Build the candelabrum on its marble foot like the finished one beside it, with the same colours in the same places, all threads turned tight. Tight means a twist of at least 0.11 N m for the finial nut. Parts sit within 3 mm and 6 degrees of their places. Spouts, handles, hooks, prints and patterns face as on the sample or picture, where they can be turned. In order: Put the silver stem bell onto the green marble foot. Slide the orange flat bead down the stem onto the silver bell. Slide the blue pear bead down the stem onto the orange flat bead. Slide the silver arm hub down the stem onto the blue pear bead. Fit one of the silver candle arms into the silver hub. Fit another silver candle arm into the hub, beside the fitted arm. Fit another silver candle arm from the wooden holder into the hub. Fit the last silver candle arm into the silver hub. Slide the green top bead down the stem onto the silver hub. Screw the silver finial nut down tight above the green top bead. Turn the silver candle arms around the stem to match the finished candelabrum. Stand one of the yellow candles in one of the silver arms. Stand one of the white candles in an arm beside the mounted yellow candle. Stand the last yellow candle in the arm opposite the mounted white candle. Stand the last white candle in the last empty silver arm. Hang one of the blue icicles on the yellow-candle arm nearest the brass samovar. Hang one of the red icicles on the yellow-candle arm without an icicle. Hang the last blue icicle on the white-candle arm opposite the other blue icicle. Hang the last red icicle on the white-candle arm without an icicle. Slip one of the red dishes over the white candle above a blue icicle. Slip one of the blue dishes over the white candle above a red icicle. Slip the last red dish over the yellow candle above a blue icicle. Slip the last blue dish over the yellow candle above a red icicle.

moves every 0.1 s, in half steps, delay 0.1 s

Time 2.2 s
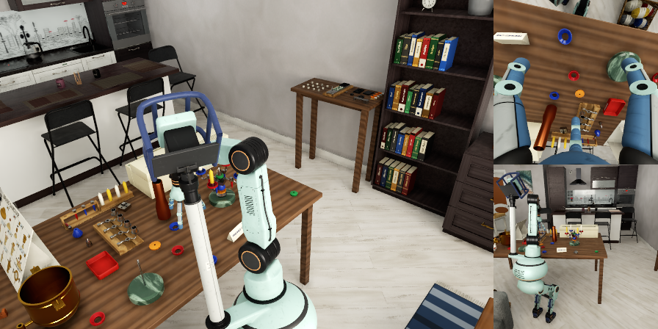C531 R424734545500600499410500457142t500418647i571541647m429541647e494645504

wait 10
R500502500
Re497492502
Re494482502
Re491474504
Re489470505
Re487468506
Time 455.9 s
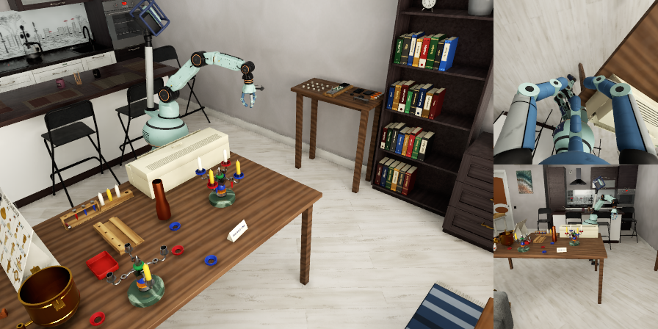C531 R493730824500600499431500427030t500477646i520511646m480511646e413659858

B450489448
B443488441
B438487435
B435487431
B435487431
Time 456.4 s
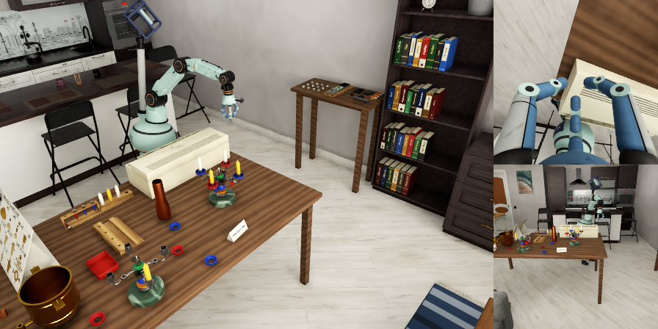C531 R458730776500600500418500443030t500477646i520511646m480511646e387659826

B435487432
B438487435
B441488438
B448489445
B454490451
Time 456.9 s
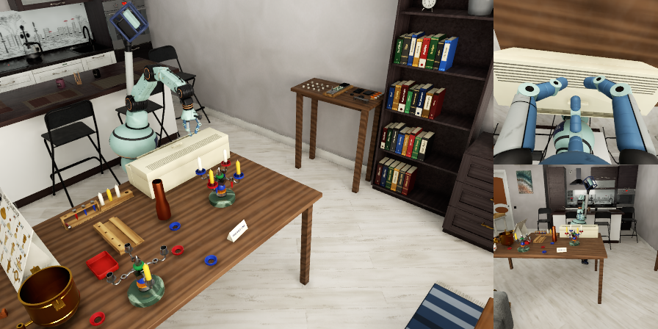C531 R402730728500600500406500465030t500477646i520511646m480511646e347659794

B463492460
B473494471
B483496482
hold
hold
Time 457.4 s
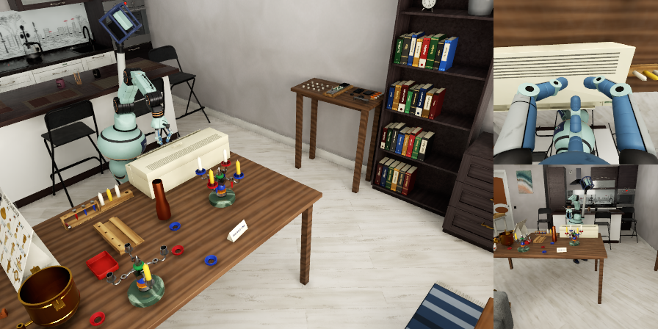C531 R368730709501600500402500478030t500477646i520511646m480511646e323658782

hold
hold
hold
hold
hold
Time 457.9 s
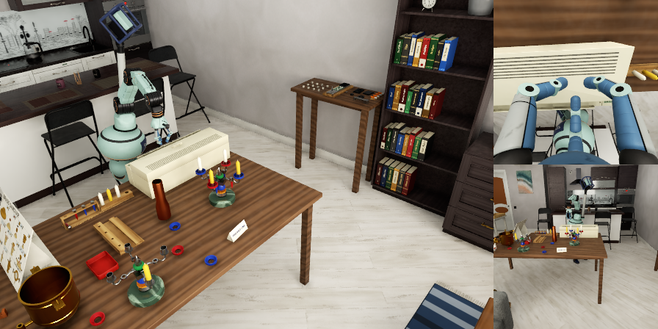C531 R369730709500600500402500478030t500477646i520511646m480511646e323658782

hold
R480508491
R459520481500498500500
R436530467500496500500
R419538459500496500500
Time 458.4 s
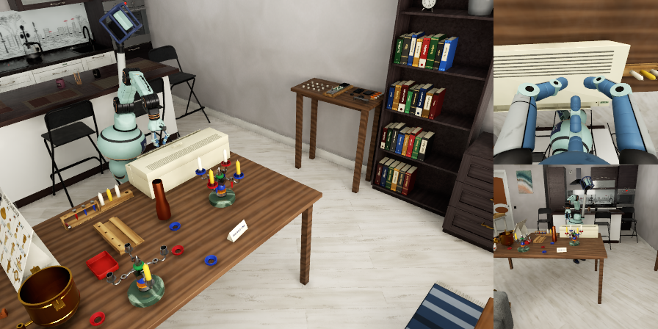C531 R363733706500600500403500477030t500477646i520511646m480511646e322658781

R410542456500496500500
R408542457500496500500
R408542457500496500500
R410542456498494501500
R410542456
